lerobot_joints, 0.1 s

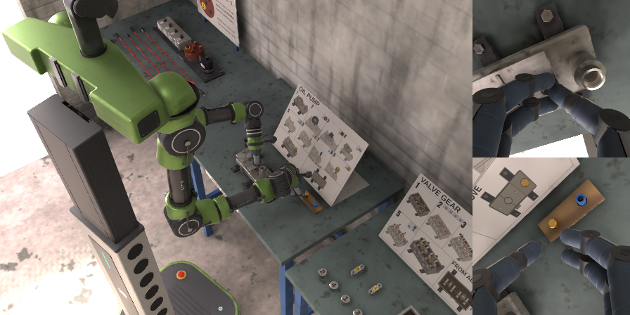R joints 21 -13 101 52 -50 92, 507 -304 958, 45 -9 -89, -72 -63 -30, 19, tips 0 -19 146, 12 17 147, -12 17 147. L joints -27 27 54 38 -93 72, 511 -81 930, 0 0 -100, -68 -73 0, 0, tips 0 6 144, 12 -6 145, -12 1 142. Torso joints 817. Base. Camera -474 -1051 2517, 45 49 -75, 68 -73 -8
{"right_j1.pos": 21.2, "right_j2.pos": -12.7, "right_j3.pos": 101.0, "right_j4.pos": 52.3, "right_j5.pos": -50.1, "right_j6.pos": 91.7, "right_grip.pos": 15, "right_thumb_x.pos": 0.0, "right_thumb_y.pos": -18.6, "right_thumb_z.pos": 145.6, "right_index_x.pos": 11.5, "right_index_y.pos": 17.3, "right_index_z.pos": 146.6, "right_middle_x.pos": -11.5, "right_middle_y.pos": 17.3, "right_middle_z.pos": 146.9, "left_j1.pos": -27.4, "left_j2.pos": 27.3, "left_j3.pos": 54.0, "left_j4.pos": 38.4, "left_j5.pos": -93.1, "left_j6.pos": 72.4, "left_grip.pos": 0, "left_thumb_x.pos": 0.0, "left_thumb_y.pos": 6.0, "left_thumb_z.pos": 143.5, "left_index_x.pos": 11.5, "left_index_y.pos": -5.7, "left_index_z.pos": 144.9, "left_middle_x.pos": -11.5, "left_middle_y.pos": 1.2, "left_middle_z.pos": 142.1, "t1.pos": 816.7, "forward.pos": 0.0, "left.pos": 0.0, "turn_left.pos": 0.0}

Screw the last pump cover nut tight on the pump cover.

{"right_j1.pos": 21.3, "right_j2.pos": -12.8, "right_j3.pos": 101.1, "right_j4.pos": 52.4, "right_j5.pos": -50.2, "right_j6.pos": 91.6, "right_grip.pos": 15, "right_thumb_x.pos": 0.0, "right_thumb_y.pos": -19.1, "right_thumb_z.pos": 145.6, "right_index_x.pos": 11.5, "right_index_y.pos": 18.0, "right_index_z.pos": 146.5, "right_middle_x.pos": -11.5, "right_middle_y.pos": 17.4, "right_middle_z.pos": 146.8, "left_j1.pos": -27.0, "left_j2.pos": 22.2, "left_j3.pos": 63.5, "left_j4.pos": 40.1, "left_j5.pos": -84.8, "left_j6.pos": 89.5, "left_grip.pos": 8, "left_thumb_x.pos": 0.0, "left_thumb_y.pos": 15.0, "left_thumb_z.pos": 145.5, "left_index_x.pos": 11.5, "left_index_y.pos": -14.7, "left_index_z.pos": 146.9, "left_middle_x.pos": -11.5, "left_middle_y.pos": -14.8, "left_middle_z.pos": 147.1, "t1.pos": 816.7, "forward.pos": 0.1, "left.pos": 0.1, "turn_left.pos": 0.0}
